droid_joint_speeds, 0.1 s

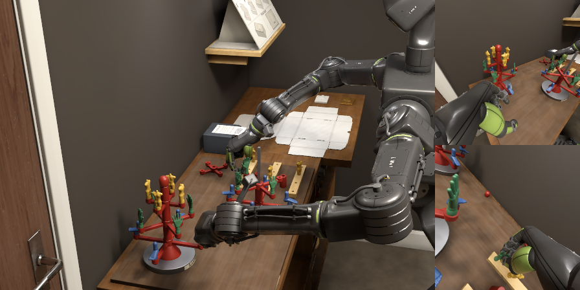R joints 71 46 -91 105 42 -56 58, 517 -147 78, 0 0 -100, 97 26 0, 0, tips 15 39 124, 23 54 126, 5 54 125, -10 40 60, -21 40 55. L joints 42 87 -58 96 136 -48 -21, 415 352 165, -19 -58 -79, -95 31 0, 23, tips 15 -20 125, 15 -73 125, 7 -43 74, -10 -41 66, -22 -39 60. Torso joints 449. Base. Camera 82 1457 926, 27 -87 -42, -96 -29 -3

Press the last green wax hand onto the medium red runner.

[0.45, 0.19, 0.07, 0.57, 0.47, -0.22, -0.19, 1.00, 0.000, 0.000, 0.000, 0.000, 0.000, 0.000, 0.000, 0.000, 0.000, 0.001, 0.009, -0.017, -0.004, 0.011, -0.020, 0.03, 0.03, 0.02, 0.03, -0.01, -0.03, 0.05, 0.76, 0.000, 0.000, 0.000, 0.000, 0.000, 0.000, 0.000, 0.000, 0.000, 0.000, 0.000, 0.000, 0.000, 0.000, 0.000, -0.024, 0.000, 0.000, 0.00]
